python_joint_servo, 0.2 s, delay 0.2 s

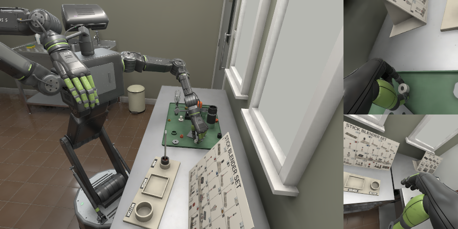R joints 2 137 28 116 119 -62 44, 392 -243 443, 0 0 -100, 100 0 0, 96, tips 15 -12 123, 21 106 124, 4 106 125, -13 107 122, -28 104 102. L joints 71 63 -95 99 57 -36 31, 512 284 26, 0 1 -100, -93 36 0, 8, tips 15 -29 124, 15 -62 125, 7 -44 66, -9 -40 58, -21 -40 53. Torso joints 446. Base. Camera 953 -516 721, -53 68 -51, 78 63 3
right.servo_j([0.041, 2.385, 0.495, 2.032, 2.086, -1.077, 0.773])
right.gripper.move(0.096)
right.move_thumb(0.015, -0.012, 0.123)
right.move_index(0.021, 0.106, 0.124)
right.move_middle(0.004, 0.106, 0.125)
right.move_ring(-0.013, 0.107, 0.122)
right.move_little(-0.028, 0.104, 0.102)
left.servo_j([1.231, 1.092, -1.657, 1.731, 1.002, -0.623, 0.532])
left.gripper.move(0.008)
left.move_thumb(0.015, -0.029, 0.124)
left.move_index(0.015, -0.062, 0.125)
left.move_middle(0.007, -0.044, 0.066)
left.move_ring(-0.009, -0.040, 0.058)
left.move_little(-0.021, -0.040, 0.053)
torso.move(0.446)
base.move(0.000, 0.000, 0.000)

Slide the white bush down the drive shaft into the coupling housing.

right.servo_j([0.041, 2.386, 0.497, 2.028, 2.088, -1.080, 0.770])
left.servo_j([1.366, 1.095, -1.668, 1.829, 1.116, -0.734, 0.473])
left.gripper.move(0.000)
left.move_thumb(0.016, -0.038, 0.122)
left.move_index(0.017, -0.054, 0.123)
left.move_middle(0.007, -0.045, 0.063)
left.move_ring(-0.010, -0.042, 0.056)
left.move_little(-0.021, -0.041, 0.051)
torso.move(0.445)
